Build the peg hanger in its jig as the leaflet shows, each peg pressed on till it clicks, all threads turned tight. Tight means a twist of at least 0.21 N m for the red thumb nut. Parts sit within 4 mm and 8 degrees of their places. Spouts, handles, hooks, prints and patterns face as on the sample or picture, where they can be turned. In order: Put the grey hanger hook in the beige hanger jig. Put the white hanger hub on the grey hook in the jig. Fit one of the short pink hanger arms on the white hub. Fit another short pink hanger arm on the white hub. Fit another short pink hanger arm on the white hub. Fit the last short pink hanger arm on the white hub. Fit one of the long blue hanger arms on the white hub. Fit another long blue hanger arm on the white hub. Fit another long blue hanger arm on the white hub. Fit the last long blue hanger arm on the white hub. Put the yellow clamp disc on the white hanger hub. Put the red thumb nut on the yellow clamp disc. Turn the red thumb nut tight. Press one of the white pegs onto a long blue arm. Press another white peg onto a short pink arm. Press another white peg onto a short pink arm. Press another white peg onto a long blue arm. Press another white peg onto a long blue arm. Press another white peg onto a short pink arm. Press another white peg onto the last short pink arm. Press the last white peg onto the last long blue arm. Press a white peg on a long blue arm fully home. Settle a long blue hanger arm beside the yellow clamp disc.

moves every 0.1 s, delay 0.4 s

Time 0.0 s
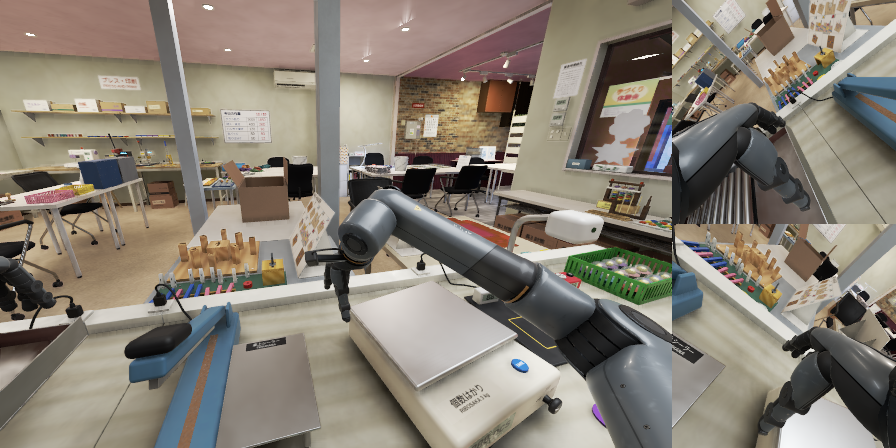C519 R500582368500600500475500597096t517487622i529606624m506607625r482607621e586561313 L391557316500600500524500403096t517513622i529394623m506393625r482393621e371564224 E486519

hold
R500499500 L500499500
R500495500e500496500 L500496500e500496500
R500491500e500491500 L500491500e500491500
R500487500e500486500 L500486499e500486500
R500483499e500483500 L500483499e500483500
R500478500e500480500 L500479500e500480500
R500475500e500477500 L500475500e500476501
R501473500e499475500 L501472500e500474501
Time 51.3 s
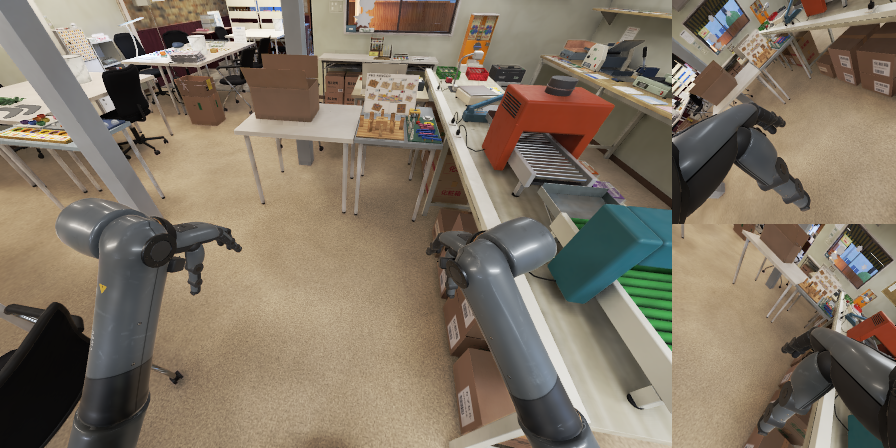C543 R559616337500600500499500600096t517487622i529602625m506607625r482607621e583620243 L437605332500600500466500406096t517513622i529394623m506393625r482393621e419621245 E500543

B529500478
B524500482
R499500499 L499500498 B520500485
B515500487
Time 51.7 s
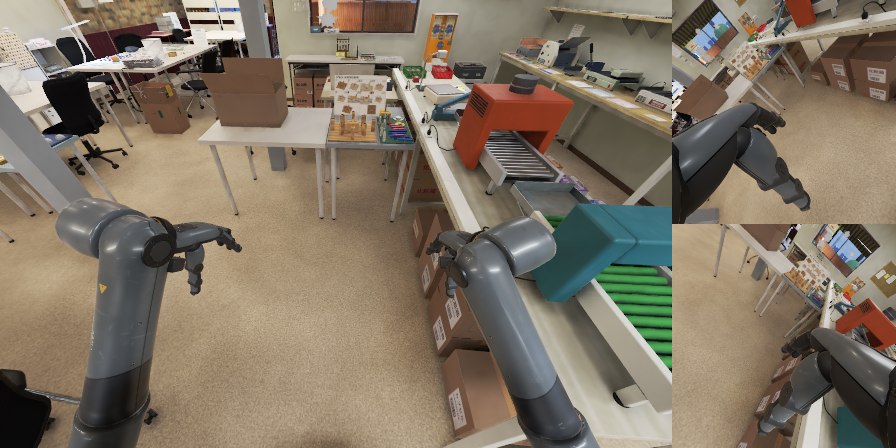C543 R559616337500600500499500600096t517487622i529602625m506607625r482607621e583620244 L437605332500600500466500406096t517513622i529394623m506393625r482393621e419621247 E500543

L499499498 B511500490
B506500493
hold
hold
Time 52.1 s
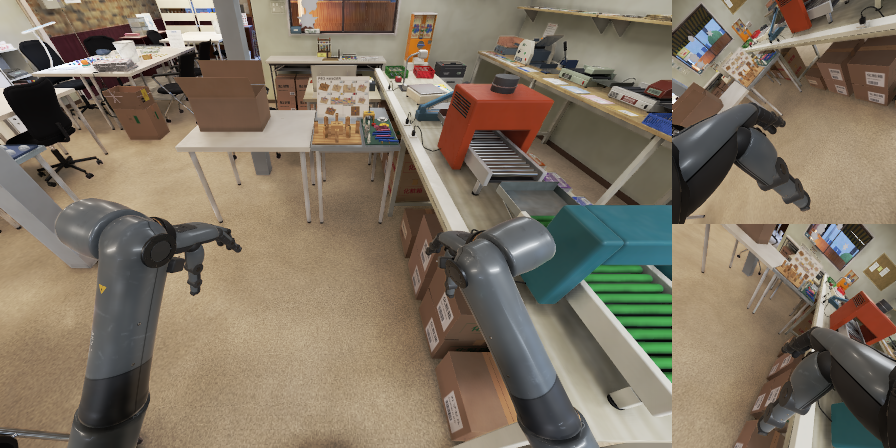C543 R559616337500600500499500600096t517487622i529602625m506607625r482607621e583620245 L437605332500600500466500406096t517513622i529394623m506393625r482393621e419621249 E500543

B500500500
B501500500
B504500500
B508500500
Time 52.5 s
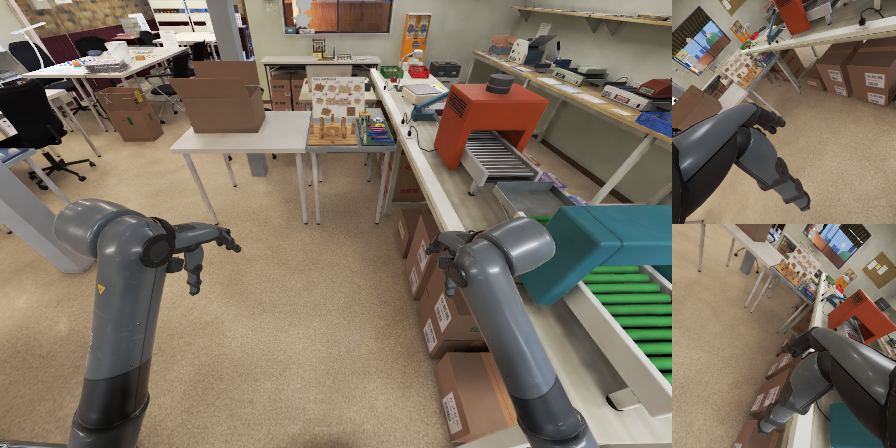C543 R559616337500600500499500600096t517487622i529602625m506607625r482607621e583620245 L436605332500600500466500406096t517513622i529394623m506393625r482393621e419621249 E500543

B511500500
B515500501
B518500501
B522500502
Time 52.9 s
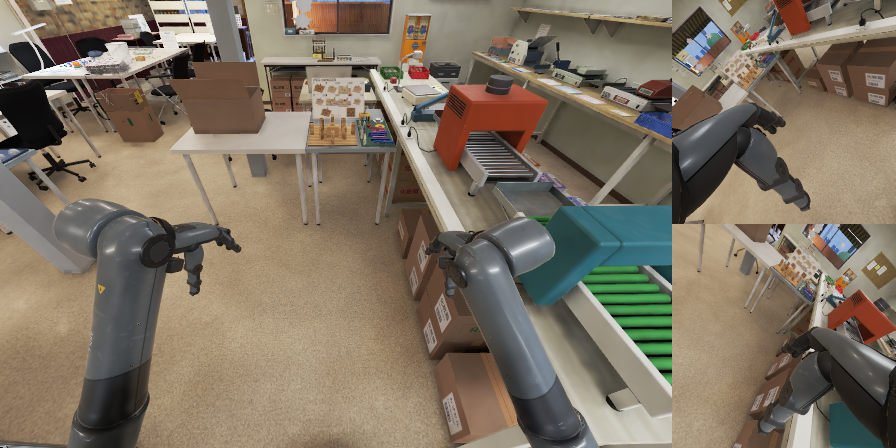C543 R559616338500600500499500600096t517487622i529602625m506607625r482607621e583620245 L436604332500600500466500406096t517513622i529394623m506393625r482393621e419621249 E500543

B525500502
B529500502
B532500502
B535500502
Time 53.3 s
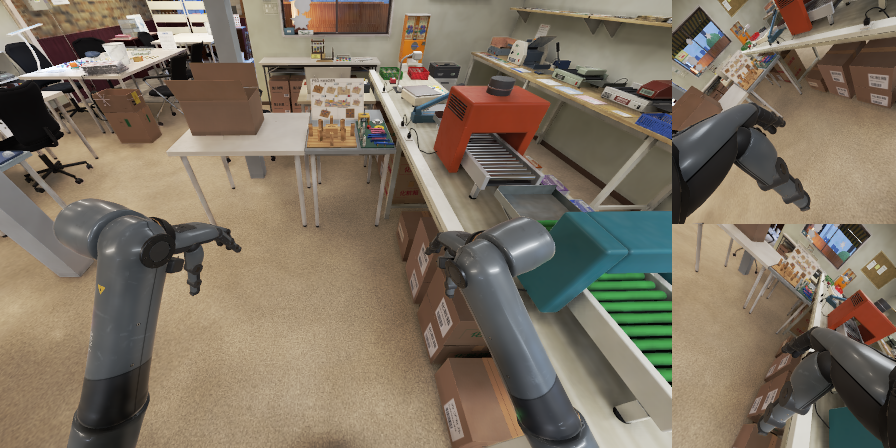C543 R559616338500600500499500600096t517487622i529602625m506607625r482607621e583620244 L436604332500600500466500406096t517513622i529394623m506393625r482393621e419621249 E500543

B538500501
B541500501
B544500501
B547500501
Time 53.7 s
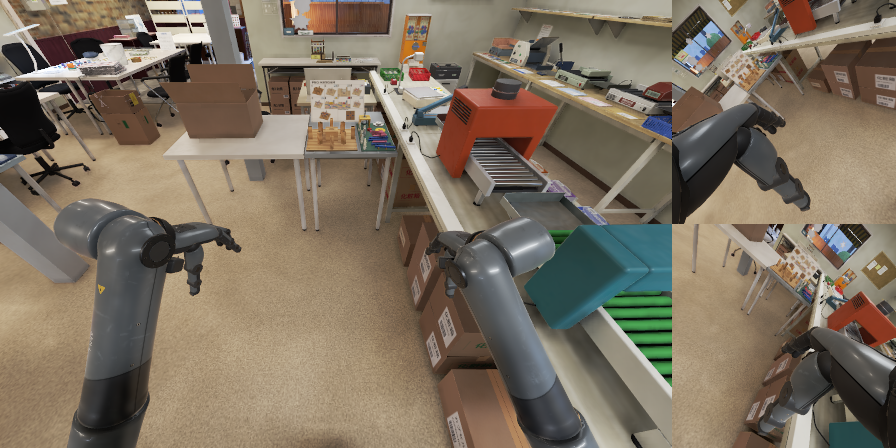C543 R559616338500600500499500600096t517487622i529602625m506607625r482607621e583620243 L436604332500600500466500406096t517513622i529394623m506393625r482393621e419621248 E500543

B550500501
B553500501
B556501501
B558501500
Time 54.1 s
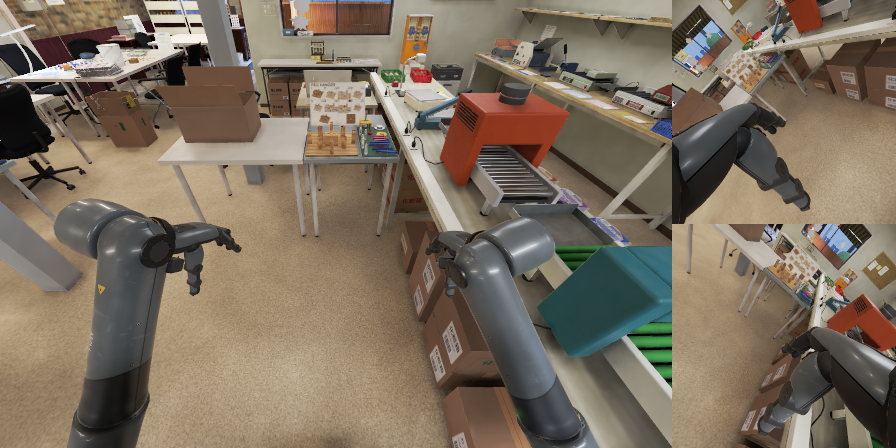C543 R559616338500600500499500600096t517487622i529602625m506607625r482607621e583620243 L436604332500600500466500406096t517513622i529394623m506393625r482393621e419621247 E500543

B560500499
B562500498
B564500499
B567500500
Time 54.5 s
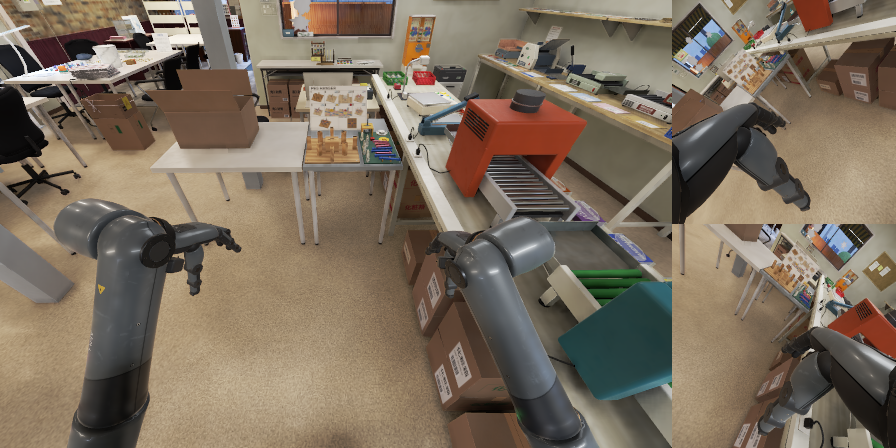C543 R559616338500600500499500600096t517487622i529602625m506607625r482607621e583620242 L436604332500600500466500406096t517513622i529394623m506393625r482393621e419621247 E500543

B569500499
B570500500
B571500500
B573500500
